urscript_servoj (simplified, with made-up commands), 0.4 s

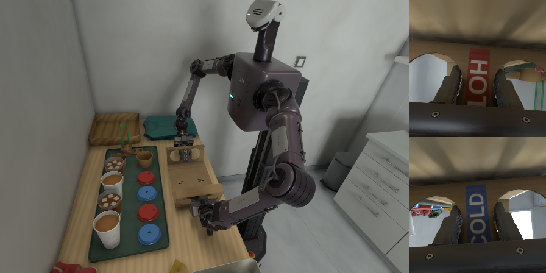R joints 54 64 -115 97 -6 35 29, 314 -138 51, -1 88 -48, -100 -1 0, 42. L joints 54 67 -117 96 -5 38 28, 309 169 51, 0 -88 -47, 100 1 0, 42. Torso joints 838. Base. Camera 515 817 838, -25 -80 -55, -97 24 9
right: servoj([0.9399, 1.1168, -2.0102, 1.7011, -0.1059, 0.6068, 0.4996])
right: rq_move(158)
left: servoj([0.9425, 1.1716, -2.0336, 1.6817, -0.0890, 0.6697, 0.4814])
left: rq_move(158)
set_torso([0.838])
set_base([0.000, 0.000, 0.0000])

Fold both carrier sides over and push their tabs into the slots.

right: servoj([1.0387, 1.0727, -2.0051, 1.8807, -0.2963, 0.1713, 0.5701])
right: rq_move(175)
left: servoj([1.0478, 1.1485, -2.0299, 1.8756, -0.2846, 0.2317, 0.5274])
left: rq_move(174)
set_base([0.000, 0.000, -0.0003])
